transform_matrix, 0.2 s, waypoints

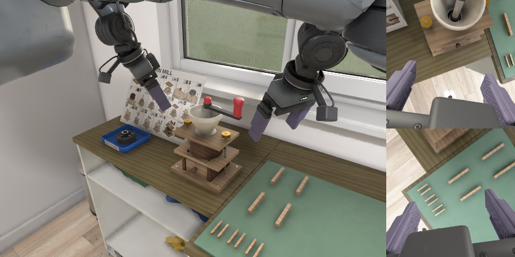R 248 -463 1075, 26 26 -93, 70 -71 0, 94. L 333 -153 1078, 27 -32 -91, -77 -64 0, 94. Base. Camera -299 -462 1366, 83 28 -49, 30 -95 -3
right matrix: 0.660 0.703 0.265 0.248 0.652 -0.711 0.263 -0.463 0.373 -0.001 -0.928 1.075; gripper: 0.094
left matrix: 0.583 -0.766 0.271 0.333 -0.695 -0.643 -0.323 -0.153 0.422 0.000 -0.907 1.078; gripper: 0.094
base: 0.000 0.000 0.000

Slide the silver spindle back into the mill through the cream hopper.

done
